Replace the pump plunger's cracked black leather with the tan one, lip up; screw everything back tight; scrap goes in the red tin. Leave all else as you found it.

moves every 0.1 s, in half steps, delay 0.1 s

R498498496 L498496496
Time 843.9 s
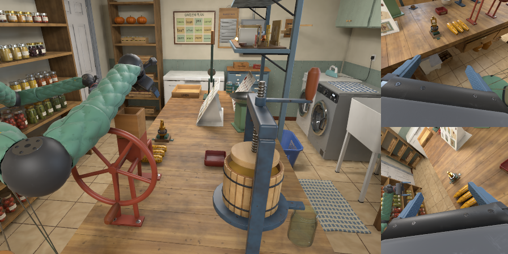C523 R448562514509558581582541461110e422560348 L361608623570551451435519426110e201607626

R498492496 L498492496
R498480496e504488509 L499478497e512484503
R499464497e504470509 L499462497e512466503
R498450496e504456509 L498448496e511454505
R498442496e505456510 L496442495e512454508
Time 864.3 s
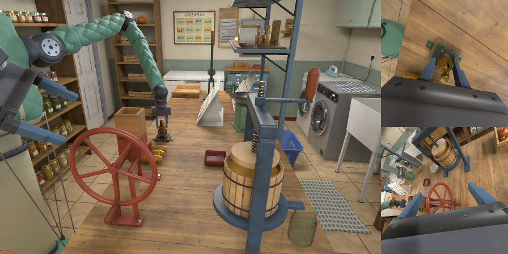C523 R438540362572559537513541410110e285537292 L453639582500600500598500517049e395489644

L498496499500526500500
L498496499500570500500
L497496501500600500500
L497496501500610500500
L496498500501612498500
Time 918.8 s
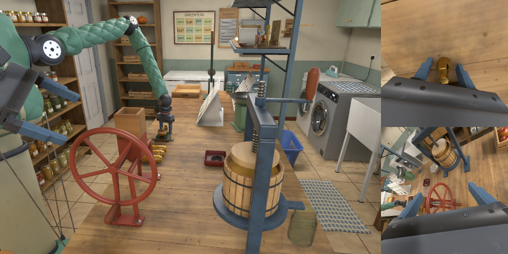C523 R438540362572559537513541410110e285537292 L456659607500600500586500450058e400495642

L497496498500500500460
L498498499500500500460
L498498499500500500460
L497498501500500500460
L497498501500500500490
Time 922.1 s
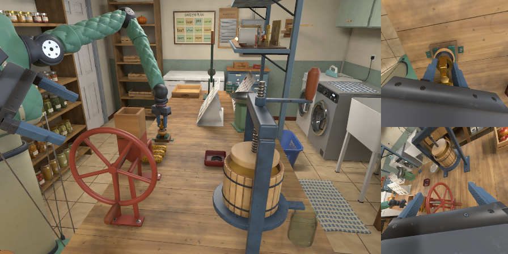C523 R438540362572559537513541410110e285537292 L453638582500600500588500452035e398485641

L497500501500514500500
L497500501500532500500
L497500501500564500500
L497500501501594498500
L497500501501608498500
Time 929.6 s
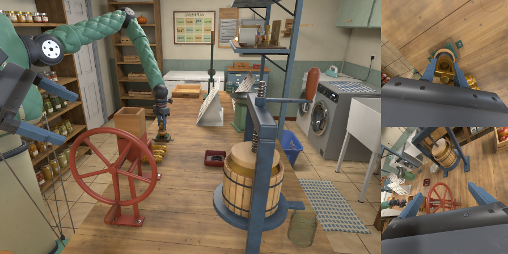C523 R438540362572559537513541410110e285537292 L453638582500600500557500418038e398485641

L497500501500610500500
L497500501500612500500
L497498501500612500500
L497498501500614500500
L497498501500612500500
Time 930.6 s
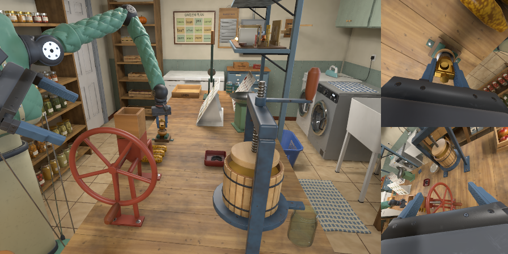C523 R438540362572559537513541410110e285537292 L453638582500600500400500496038e401481637

L496498500500612500500
L496498500500608500500
L496498500500610500500
L496498500500610500500
L496498500500610500500
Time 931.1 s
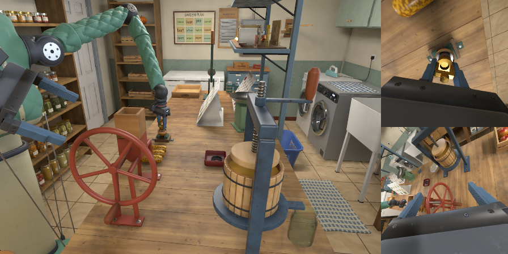C523 R438540362572559537513541410110e285537292 L453638582500600500436500577038e403480636

L497498501500612500500
L497498501500610500500
L497498501500602500500
L497496501500564500500
hold
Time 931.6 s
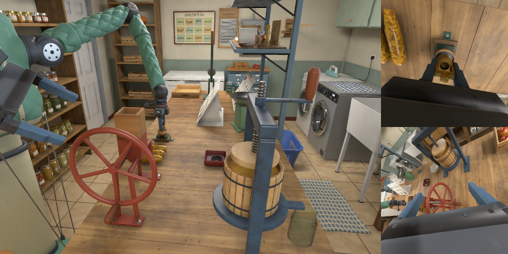C523 R438540362572559537513541410110e285537292 L453638582500600500529500596038e404478634

L497496501500504500500
hold
hold
L497496501500498500511
hold
hold
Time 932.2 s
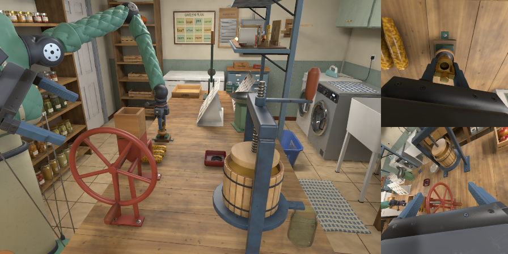C523 R438540362572559537513541410110e285537292 L453638582500600500531500595038e404478634

hold
L497498498500492500500
L497498498500454500500
L497496498501412498500
L497496501501392498500
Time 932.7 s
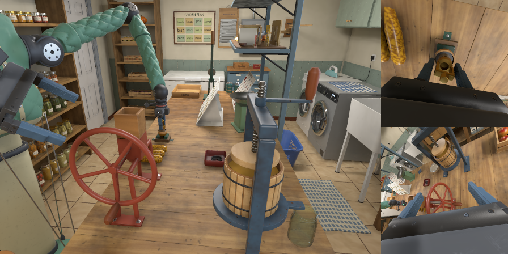C523 R438540362572559537513541410110e285537292 L453639582500600500508500600049e404479634

L497496501500390500500
L497496501500388500500
L497496498500388500500
L497496498498388499500
L496498500500388500500
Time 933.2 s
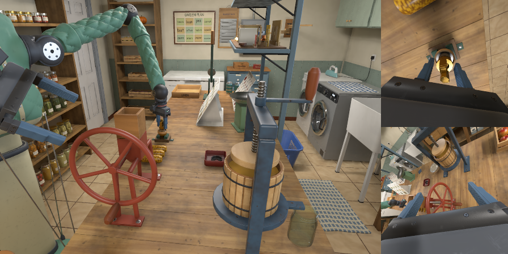C523 R438540362572559537513541410110e285537292 L453638582500600500419500559049e402480636

L497498501500388500500
L498496499501390498500
L498496499501388498500
L496496500500388500500e502516504
L497496501498388499500
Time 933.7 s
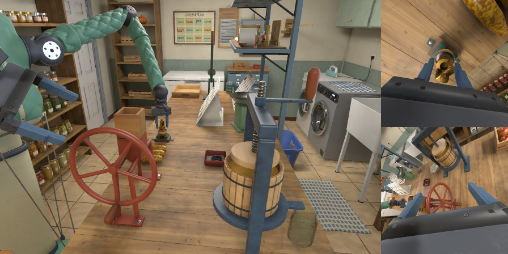C523 R438540362572559537513541410110e285537292 L453638582500600500413500451049e401482638

L497498501500388500500
L497498498500390500500
L497496498500388500500
L497496501501386498500
L497496501501388498500
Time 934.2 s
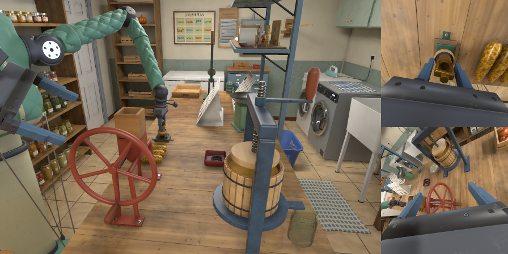C523 R438540362572559537513541410110e285537292 L453638582500600500498500400049e399484640

L496496500500386500500
L498496499500390500500
L498498499500388500500
L497498501500388500500
L497496501500386500500
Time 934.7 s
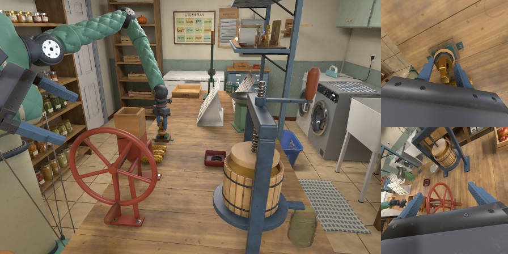C523 R438540362572559537513541410110e285537292 L453639582500600500580500439049e398485641

L496496500500394500500
L497496498500420500500
L497496498500452500500
L497498501500478500500
L497498501
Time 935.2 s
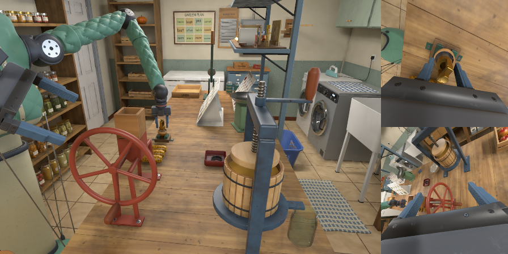C523 R438540362572559537513541410110e285537292 L453638582500600500600500507049e397486642

hold
L497496498501500498460
L496496500501500498460
L497496501500500500460
L497496501500500500465
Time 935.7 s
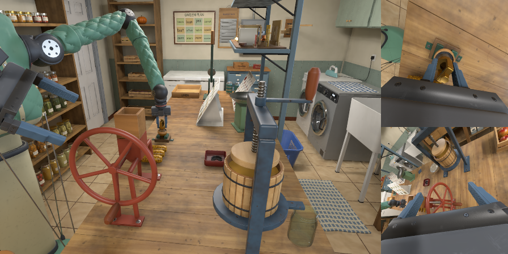C523 R438540362572559537513541410110e285537292 L453638582500600500600500508035e397486642

L497496501500502500500
L497498501500514500500
L497500501500532500500
L497500501500562500500
L497500501500592500500
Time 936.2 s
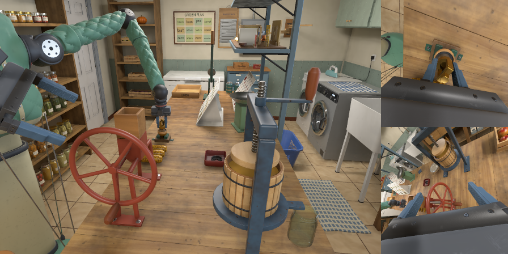C523 R438540362572559537513541410110e285537292 L453639582500600500600500491035e397486642

L497500501500606500500
L497500501500610500500
L497500501500606500500
L497500501500610500500
L497500501500610500500
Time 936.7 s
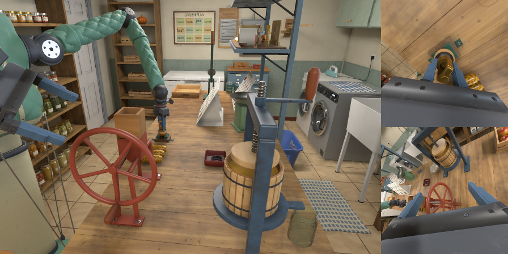C523 R438540362572559537513541410110e285537292 L453639582500600500541500409035e399484640

L497500501500608500500
L497498501500606500500
L497498501501608498500
L497498501501608498500
L497498501501610498500
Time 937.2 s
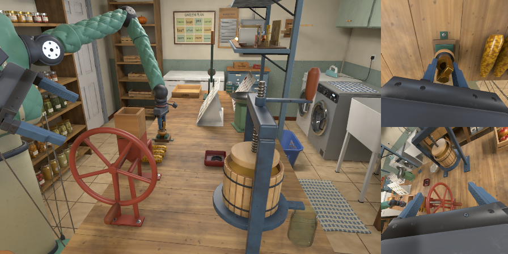C523 R438540362572559537513541410110e285537292 L453639582500600500455500411035e400483639

L498498499501610498500
L498498499501610498500
L498498499501606498500
L498498499501608498500
L498498499501608498500
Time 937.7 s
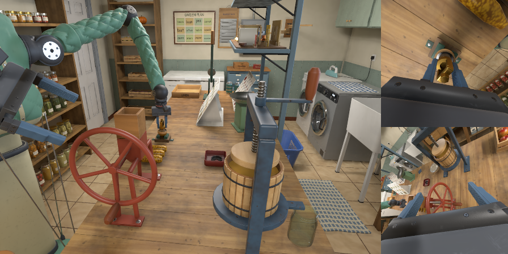C523 R438540362572559537513541410110e285537292 L453639582500600500400500501035e402482637

L496498500501606498500
L496498500501608498500
L496498500501608498500
L496498500500610500500
L497498498500606500500
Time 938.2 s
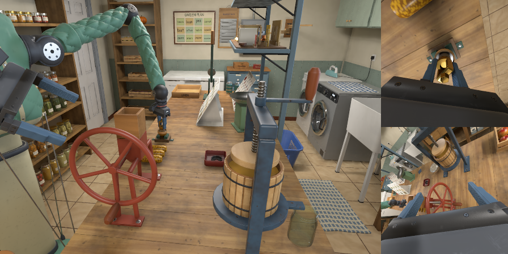C523 R438540362572559537513541410110e285537292 L453639582500600500438500578035e403480636

L497498498500606500500
L496498500500608500500
L496496500500606500500
L496496500500600500500
L496496500500562500500
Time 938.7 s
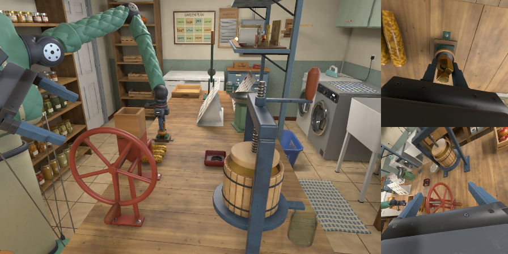C523 R438540362572559537513541410110e285537292 L453639582500600500531500595035e405479634

L496496500500524500500
hold
hold
L496496500500498500514
hold
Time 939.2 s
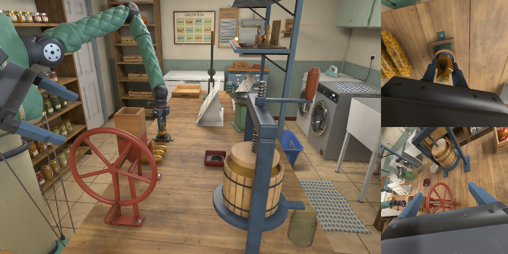C523 R438540362572559537513541410110e285537292 L453639582500600500549500587035e405478634

hold
L498496499
L498498499500492500500
L498498499500454500500
L497496501498414499500
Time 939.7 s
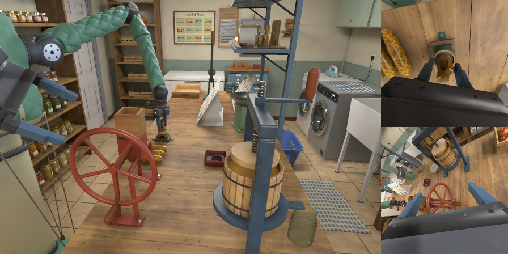C523 R438540362572559537513541410110e285537292 L453639582500600500535500594049e405479634

L497496501498394499500
L497496501500388500500
L497496501500390500500
L497496501500388500500
L497498498500386500500
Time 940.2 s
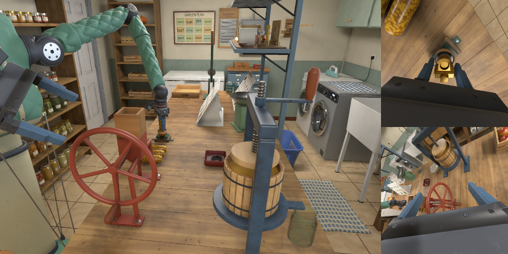C523 R438540362572559537513541410110e285537292 L453639582500600500440500580049e403480636

L497498498500388500500
L496496500500390500500
L497496501500390500500
L498496499500388500500
L496498500500388500500
